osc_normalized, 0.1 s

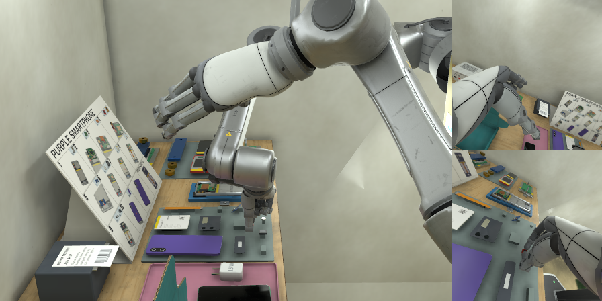R 535 -128 32, 11 -7 -99, -28 -96 4, 0, tips 18 38 122, 19 61 124, 7 48 72, -11 44 64. L 612 265 441, 33 -71 -62, -89 -45 5, 104, tips 9 10 133, 25 -112 135, 7 -113 135, -11 -113 131. Base. Camera 580 985 653, 1 -93 -36, -100 1 -4

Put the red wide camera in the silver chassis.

[0.006, -0.009, 0.024, -0.004, 0.002, 0.028, 1.00, 0.000, 0.000, 0.000, 0.000, 0.000, 0.000, 0.000, 0.000, 0.000, 0.000, 0.000, 0.000, 0.000, 0.000, 0.000, 0.000, 0.000, 0.000, -1.00, 0.000, 0.000, 0.000, 0.000, 0.000, 0.000, 0.000, 0.000, 0.000, 0.000, 0.000, 0.000, 0.000, 0.000, 0.000]
